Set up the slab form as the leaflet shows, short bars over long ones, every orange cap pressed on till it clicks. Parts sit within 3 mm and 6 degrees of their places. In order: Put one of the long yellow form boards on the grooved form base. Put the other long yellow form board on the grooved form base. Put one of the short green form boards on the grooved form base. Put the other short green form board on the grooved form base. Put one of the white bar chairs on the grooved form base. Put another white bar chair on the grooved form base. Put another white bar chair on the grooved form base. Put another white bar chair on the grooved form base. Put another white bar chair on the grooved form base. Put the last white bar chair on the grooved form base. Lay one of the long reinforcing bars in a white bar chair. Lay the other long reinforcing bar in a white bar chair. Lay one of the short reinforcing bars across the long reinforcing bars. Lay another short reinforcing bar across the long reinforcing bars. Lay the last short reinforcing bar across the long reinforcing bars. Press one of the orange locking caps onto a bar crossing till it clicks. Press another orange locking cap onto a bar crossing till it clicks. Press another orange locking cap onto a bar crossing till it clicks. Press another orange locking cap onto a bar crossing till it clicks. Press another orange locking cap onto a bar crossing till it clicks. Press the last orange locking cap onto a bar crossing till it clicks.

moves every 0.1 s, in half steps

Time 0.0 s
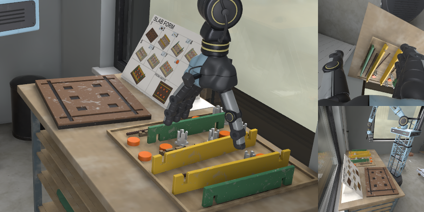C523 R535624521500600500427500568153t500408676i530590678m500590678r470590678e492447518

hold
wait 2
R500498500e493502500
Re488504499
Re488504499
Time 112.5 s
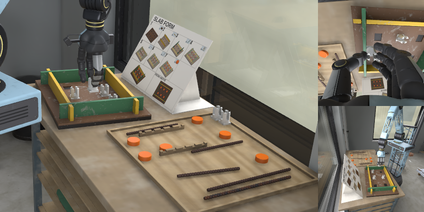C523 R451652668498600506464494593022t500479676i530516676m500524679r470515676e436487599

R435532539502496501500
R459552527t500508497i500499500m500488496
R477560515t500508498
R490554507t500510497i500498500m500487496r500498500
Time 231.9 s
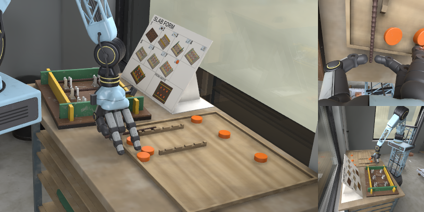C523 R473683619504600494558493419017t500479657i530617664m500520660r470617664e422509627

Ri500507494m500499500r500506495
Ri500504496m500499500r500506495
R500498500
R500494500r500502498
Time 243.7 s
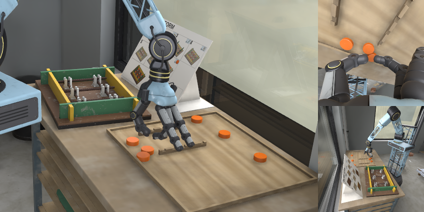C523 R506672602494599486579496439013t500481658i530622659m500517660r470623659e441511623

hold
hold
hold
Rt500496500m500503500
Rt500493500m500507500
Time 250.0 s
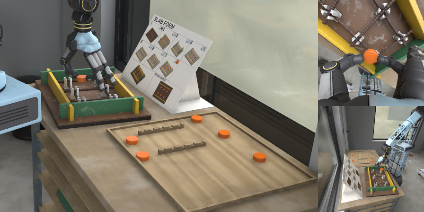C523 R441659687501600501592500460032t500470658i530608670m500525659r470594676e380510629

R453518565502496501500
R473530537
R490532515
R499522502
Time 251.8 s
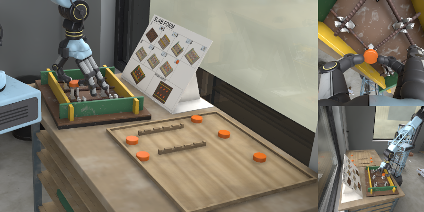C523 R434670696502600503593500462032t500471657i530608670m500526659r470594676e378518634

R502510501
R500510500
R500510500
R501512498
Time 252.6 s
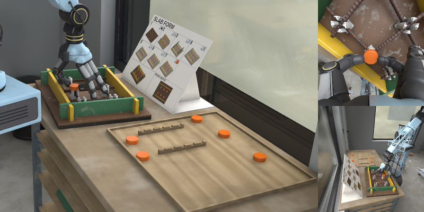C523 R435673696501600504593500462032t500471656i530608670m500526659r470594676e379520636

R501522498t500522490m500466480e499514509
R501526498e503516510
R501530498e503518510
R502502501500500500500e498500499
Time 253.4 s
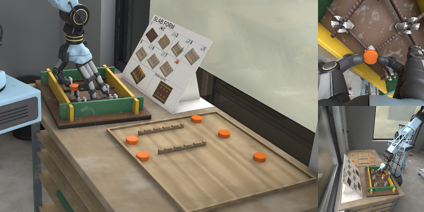C523 R434673696501600504593501462032t500470657i530608670m500526659r470594676e379520636

hold
R501504498498500499500t500514494m500478489
R501502498t500502499m500495499
Rt500499500m500500501
R503500500
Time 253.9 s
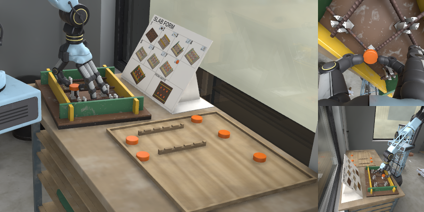C523 R435673696501600504593500462035t500469657i530608670m500527660r470594676e378520636

Rt500499500m500500499
R500498500m500500499
R502492497500498500500t500496500i500501499m500504499r500502499
R507478490500492500500t500494501i500508494m500507500r500514493
R519470474500482500500i500512491r500520489
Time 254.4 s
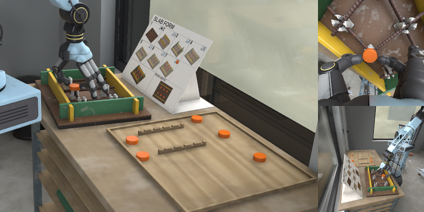C523 R435671696501600504594500465042t500465657i530610669m500531659r470596675e379518635

R538476446498462499500t500498501i500511492m500504501r500522488
R554486425498446499500i500509492m500501501r500518487
R561490415500438500500
R562488414500436500500i500505496r500505495
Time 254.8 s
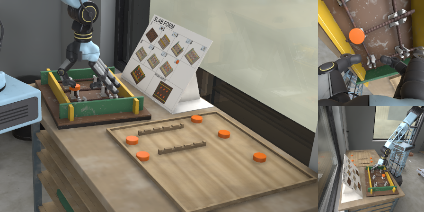C523 R445667681501600504600499500048t500463658i530619662m500534660r470619662e393507629

R563488412498434499500r500503497
R563490412498434499500r500503497
R563490412498436499500i500504496r500506494e581466459
R563490412498436499500
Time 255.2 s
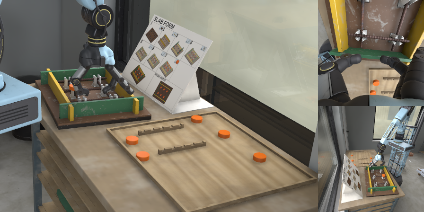C523 R459665662501600503588498548048t500463658i530622659m500534660r470617663e412497620

R562490414498436499500i500503497
R562490414498436499500i500505496
R561490415498438499500
R558492419500442497500i500503497
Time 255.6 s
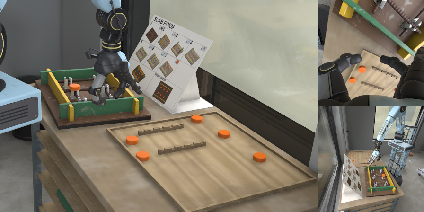C523 R472663643500600502555498583048t500463658i530624657m500534660r470619662e429491608

R556492422500444497500
R555492424500444500500
R554494425500444500500
R554498428501444498500
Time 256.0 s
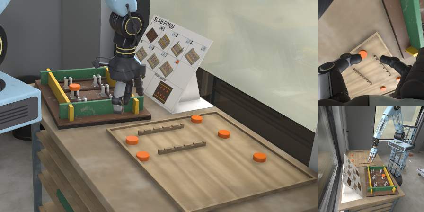C523 R484661627500600503515497599048t500463658i530625656m500534660r470619662e444487594

R545514437500452497500
R533540450498466499500
R521554471500482500500
R511548488500494500500
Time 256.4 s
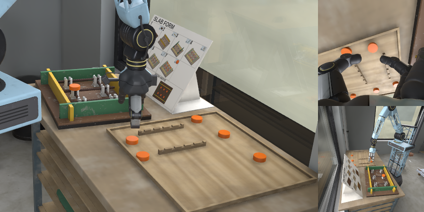C523 R491668616500600503487497599048t500463658i530625656m500534660r470619662e458491588

R502528497
R499512502
hold
hold
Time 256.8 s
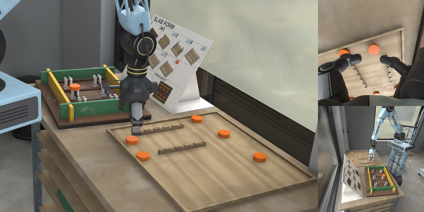C523 R492672616500600503487497599048t500463658i530625656m500534660r470619662e461494590

R498502499
hold
R500500500
hold
hold
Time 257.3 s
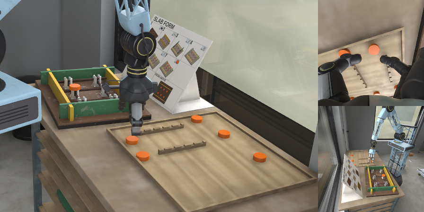C523 R492672616500600503487497599048t500463658i530625656m500534660r470619662e461494590

R497516508503500490500m500501500
R494534515505500479500
R493542517505500479500
R493540513503500485500
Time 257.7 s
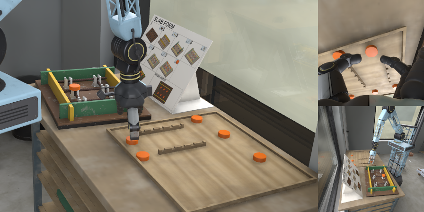C523 R491678618511599505487496599048t500463658i530625656m500535660r470619662e459497597

R498536506
R498530503
R499518502501500498500
hold
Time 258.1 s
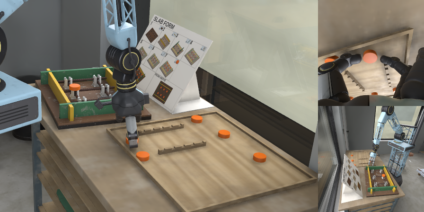C523 R491684619514599506487496599048t500463658i530625656m500535660r470619662e460502602

hold
Rt500501500m500498500
Rt500505500m500495500
hold
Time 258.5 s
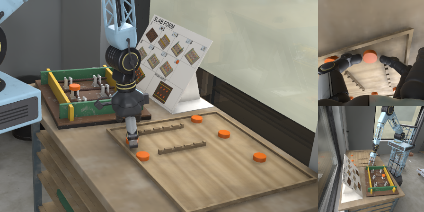C523 R491684619514599506487496599043t500465658i530625656m500532660r470619662e460502602

Rm500495500
Rt500504500m500495500
Rt500505500m500495500
Rm500495500
Rt500507497i500496503m500487494r500504496
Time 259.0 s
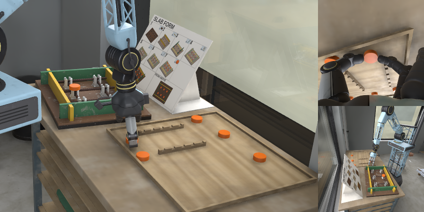C523 R491684619514599506487496599035t500470658i530625656m500528661r470619662e460502602

Rt500515493i500493506m500475486r500501499
Rt500521488i500493506m500466478r500497502
Ri500492506m500468481r500495504
Rt500523487i500492506m500466480r500495504
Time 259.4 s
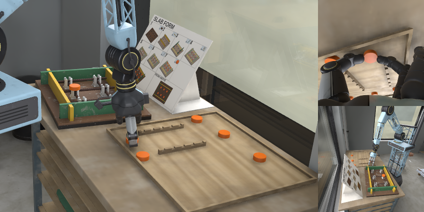C523 R491684619514599506487496599032t500470658i530617663m500526659r470612667e460502602

Ri500492506r500497502
Ri500492505
Ri500492505r500498501
R500498500i500492505r500497502
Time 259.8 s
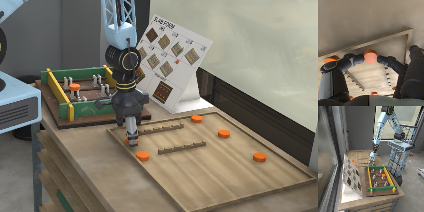C523 R491684619514599506487495599032t500471658i530609669m500526659r470609670e460502601

R500480497i500492505r500496502
R500458497
R500436497i500492504r500497502
R499424502i500494503r500495502
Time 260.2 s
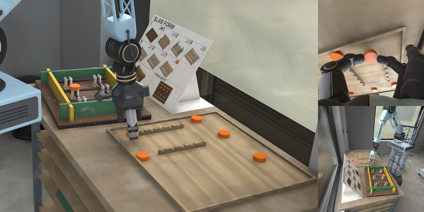C523 R491676619514599507487495599031t500471658i530601673m500525660r470605672e455495598

R496418517500494500500
R489422536497488500500i500495502r500497501e426452484
R478448565497478500500r500495502e433476511
R470478589498470499500e453498531
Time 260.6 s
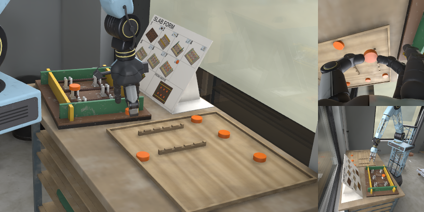C523 R488660627514599507478496597031t500471658i530595676m500526660r470599674e441486594

R469494598498466499500e469512540
R468498600498466499500e475516539
R465498600498466499500e479518536
R465498600498466499500
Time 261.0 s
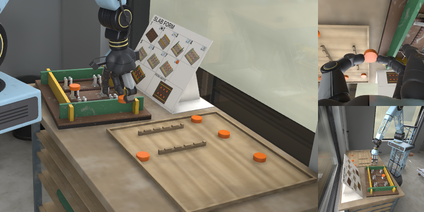C523 R481660649512599509454498589031t500471658i530594676m500525660r470596676e435489602

R467496602498464499500
R467496602500464500500
R467496602501466498500
R468498600501466498500
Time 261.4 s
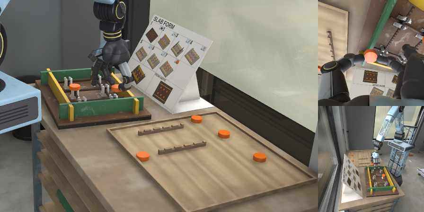C523 R473659671510599511432499573031t500471658i530594676m500525660r470596676e432493609

R467496602501466498500
R466498599501466498500
R468496600501466498500
R469500598501466498500e496536536
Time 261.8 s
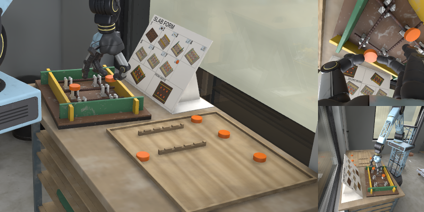C523 R466659693508599513415500553031t500471658i530594676m500525660r470596676e431500617

R472510583500472500500
R479524564500478500500
R490532535501488498500
R496532512503496500500
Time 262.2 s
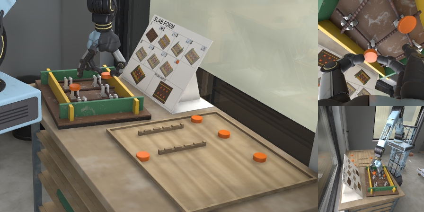C523 R461663707507599513408501538031t500471658i530594676m500525660r470596676e431508624

R499518502
R501508498
hold
hold
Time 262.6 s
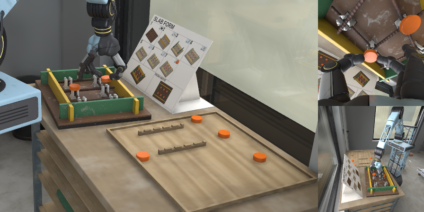C523 R461666707507599514407501538031t500471658i530594676m500525660r470596676e432510625

hold
hold
R497500500498500503500
R493500503494500505500
R494504501
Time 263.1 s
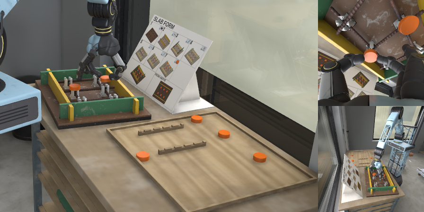C523 R460666707505599512407500538031t500471658i530594676m500525660r470596676e433511625

R497508500
R498510499
R500512500
R500512500
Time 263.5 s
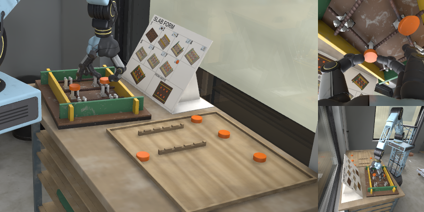C523 R460668708504599511407500538031t500471658i530594676m500525660r470596676e433512626

R500510500
R501510498
R500510500
R500510500
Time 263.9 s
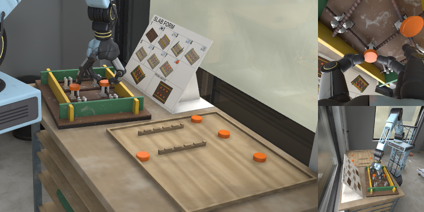C523 R460671707504599511407500538031t500471658i530594676m500525660r470596676e434514627

R500510500
R500512500
R500512500
R498516499
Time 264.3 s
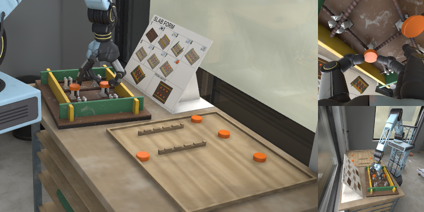C523 R460672708504599512407500538031t500471658i530594676m500525660r470596676e434515628

R498520499
R500522497
R500526497
R500532497
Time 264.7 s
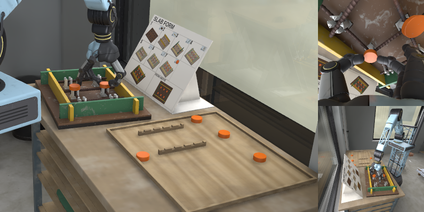C523 R460673708504599512408500538032t500470658i530594676m500525659r470596676e434515628

R500536497
R500500500
hold
hold
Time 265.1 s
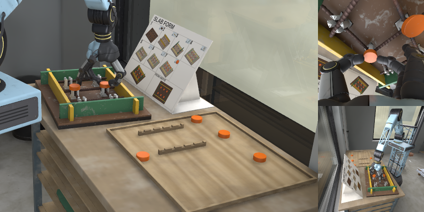C523 R460672708504599511408500538031t500470658i530594676m500525659r470596676e434515628

hold
hold
hold
R500502497t500513494m500480490
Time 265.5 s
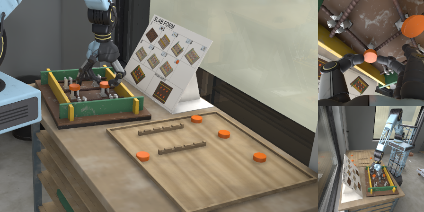C523 R460672708504599511407500538031t500470658i530594676m500525659r470596676e434515628

Rt500501500m500497500
R500500497t500499500m500500501
Rm500501500
R501498498t500499500m500502500
R501494498t500498500m500502500
R500476500t500495500m500505500
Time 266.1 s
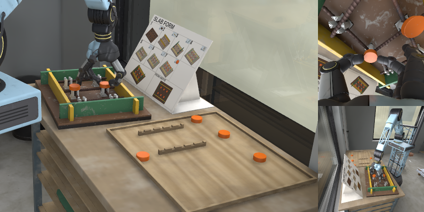C523 R460672707504599511407500538034t500469658i530594676m500526659r470596676e434514628

R501456498t500493500i500514493m500508501r500514493
R506432495i500520489m500507500r500517491
R517424487t500497500i500522486r500519488
R545448471i500516489m500502500r500514490
